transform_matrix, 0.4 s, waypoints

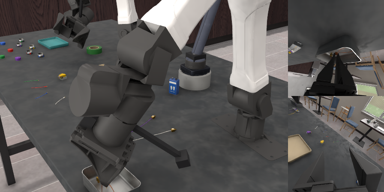R 300 -369 119, 73 60 -33, 67 -55 50, 75. L 422 320 25, 39 -35 -86, 64 77 -2, 7. Camera 575 760 417, -42 -80 -44, -88 47 -1
right matrix: -0.117 0.671 0.732 0.300 0.588 -0.547 0.595 -0.369 0.800 0.500 -0.331 0.119; gripper: 0.075
left matrix: -0.665 0.639 0.387 0.422 0.539 0.769 -0.345 0.320 -0.518 -0.021 -0.855 0.025; gripper: 0.007

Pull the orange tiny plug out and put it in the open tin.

right matrix: -0.117 0.671 0.732 0.300 0.588 -0.547 0.596 -0.369 0.800 0.500 -0.331 0.119
left matrix: -0.666 0.638 0.386 0.422 0.536 0.770 -0.347 0.321 -0.519 -0.024 -0.855 0.025; gripper: 0.022
